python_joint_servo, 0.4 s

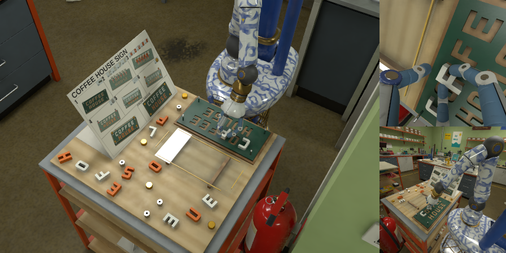R joints 7 2 38 141 -45 24 -100, 398 126 57, 42 -6 -91, -90 14 -42, 32, tips 0 -29 146, 19 10 147, -19 11 146. Torso joints 484. Base. Camera 1217 479 1209, -53 -32 -79, -54 84 1
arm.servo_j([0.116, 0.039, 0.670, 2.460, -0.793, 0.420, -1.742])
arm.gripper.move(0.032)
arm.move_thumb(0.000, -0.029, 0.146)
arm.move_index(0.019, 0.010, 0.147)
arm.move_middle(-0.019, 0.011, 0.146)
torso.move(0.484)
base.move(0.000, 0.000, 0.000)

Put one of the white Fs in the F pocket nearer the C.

arm.servo_j([0.137, 0.041, 0.665, 2.461, -0.739, 0.395, -1.864])
arm.gripper.move(0.017)
arm.move_thumb(0.000, -0.029, 0.147)
arm.move_index(0.010, 0.008, 0.144)
arm.move_middle(-0.010, 0.010, 0.144)
